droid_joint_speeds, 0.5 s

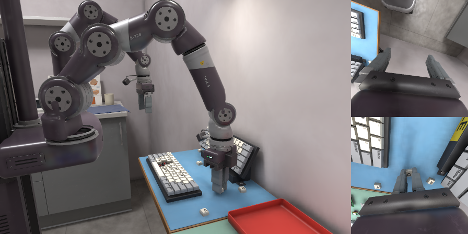R joints 22 40 18 97 0 25 51, 436 -339 22, 0 0 -100, 96 29 0, 17. L joints -2 1 29 107 0 42 2, 382 177 177, 0 0 -100, 0 100 0, 94. Torso joints 698. Base. Camera 67 -816 369, 42 88 -22, 90 -44 -2

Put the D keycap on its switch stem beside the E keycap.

[-0.18, -0.32, 0.02, 0.27, -0.01, 0.04, -0.84, 0.86, 0.00, 0.00, 0.00, 0.00, 0.00, 0.00, 0.00, 0.00, 0.000, 0.000, 0.000, 0.000]
